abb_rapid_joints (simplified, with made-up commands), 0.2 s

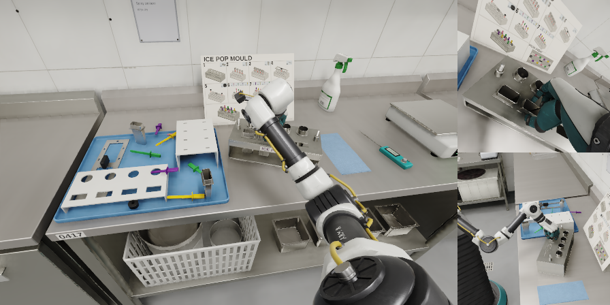R joints 29 46 92 17 -95 46, 486 -568 1012, -1 0 -100, 59 -80 -1, 17, tips 15 24 124, 15 70 125, 6 44 72, -10 41 65, -21 39 58. Torso joints 357. Base. Head -38 39. Camera 74 -59 1468, 59 -48 -65, -62 -78 2
MoveAbsJ [28.8,46.4,91.9,17.4,-94.9,46.1], v10, fine, tool0;
g_MoveTo 17.3;
Set_thumb [15.0,24.4,123.8];
Set_index [15.3,69.6,125.0];
Set_middle [6.3,43.9,72.1];
Set_ring [-9.8,40.6,64.7];
Set_little [-21.4,38.7,58.4];
Set_torso [357.2];
Set_base [0.0,0.0,0.0];
Set_head [-38.5,38.8];

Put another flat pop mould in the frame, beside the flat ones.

MoveAbsJ [30.6,47.2,93.4,18.9,-97.3,44.5], v100, fine, tool0;
g_MoveTo 20.2;
Set_thumb [15.0,21.4,123.8];
Set_index [15.3,72.6,125.0];
Set_middle [6.1,43.9,73.5];
Set_ring [-9.9,40.3,65.9];
Set_little [-21.0,38.9,59.5];
Set_base [0.0,0.1,0.0];
